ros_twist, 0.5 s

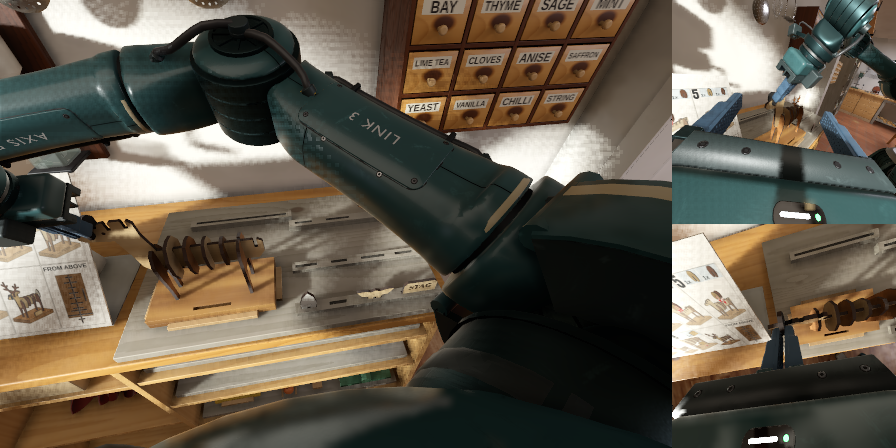R 561 49 248, 41 -25 -88, -50 -86 1, 5. L 539 213 279, 12 -99 10, -99 -12 1, 110. Base. Head -40 44. Camera 93 -53 541, 56 -46 -69, -64 -77 0

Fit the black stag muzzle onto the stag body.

right_twist: {linear: {x: 0.000, y: 0.000, z: -0.014}, angular: {x: 0.00, y: 0.00, z: 0.00}}
right_gripper: {position: 0.000}
left_twist: {linear: {x: 0.000, y: 0.000, z: 0.000}, angular: {x: 0.00, y: 0.00, z: 0.00}}
left_gripper: {position: 0.110}
cmd_vel: {linear: {x: 0.000, y: 0.000}, angular: {z: 0.000}}
head: {pan: 0.00, tilt: 0.00}
